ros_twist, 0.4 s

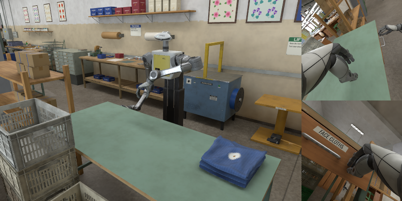R 472 -314 692, 91 0 -42, 42 0 91, 4, tips 17 40 134, 25 60 135, 6 61 136, -11 61 131. L 580 156 1010, 1 0 -100, -50 87 0, 42, tips 14 -22 134, 24 -79 135, 6 -80 135, -11 -80 131. Base. Camera 1885 1365 1600, -71 -62 -33, -65 76 -1

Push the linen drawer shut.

right_twist: {linear: {x: 0.021, y: 0.000, z: -0.001}, angular: {x: 0.00, y: 0.00, z: 0.00}}
right_gripper: {position: 0.011}
right_thumb: {thumb_x: 0.000, thumb_y: 0.000, thumb_z: 0.000}
right_index: {index_x: -0.002, index_y: 0.001, index_z: 0.001}
right_middle: {middle_x: 0.000, middle_y: 0.000, middle_z: 0.000}
right_ring: {ring_x: 0.000, ring_y: 0.000, ring_z: 0.000}
left_twist: {linear: {x: 0.000, y: 0.000, z: 0.000}, angular: {x: 0.00, y: 0.00, z: 0.00}}
left_gripper: {position: 0.042}
left_thumb: {thumb_x: 0.000, thumb_y: 0.000, thumb_z: 0.000}
left_index: {index_x: 0.000, index_y: 0.000, index_z: 0.000}
left_middle: {middle_x: 0.000, middle_y: 0.000, middle_z: 0.000}
left_ring: {ring_x: 0.000, ring_y: 0.000, ring_z: 0.000}
cmd_vel: {linear: {x: 0.000, y: 0.000}, angular: {z: 0.000}}
